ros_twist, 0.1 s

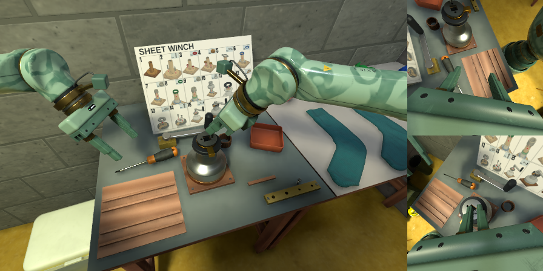R 535 20 960, 21 53 -82, 92 -39 -2, 10. L 467 227 951, -9 -57 -82, -99 17 0, 63. Base. Head 6 46. Camera 180 8 1296, 70 7 -72, 10 -100 0

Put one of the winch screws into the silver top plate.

right_twist: {linear: {x: -0.010, y: -0.001, z: -0.019}, angular: {x: 0.00, y: 0.00, z: 0.00}}
right_gripper: {position: 0.007}
left_twist: {linear: {x: 0.000, y: 0.000, z: 0.000}, angular: {x: 0.00, y: 0.00, z: 0.00}}
left_gripper: {position: 0.063}
cmd_vel: {linear: {x: 0.000, y: 0.000}, angular: {z: 0.00}}
head: {pan: 0.00, tilt: 0.00}
